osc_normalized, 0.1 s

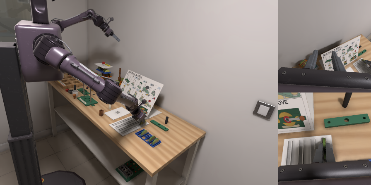R 636 -147 37, 60 16 -79, 25 -97 0, 6. L 619 366 526, 75 -23 -62, -30 -96 0, 37. Base. Camera 49 -1041 721, 47 79 -40, 88 -47 10

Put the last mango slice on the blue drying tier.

[0.000, -0.003, 0.019, 0.000, 0.000, 0.000, 0.87, 0.000, 0.000, 0.000, 0.000, 0.000, 0.000, 0.33, 0.000, 0.000, 0.000]
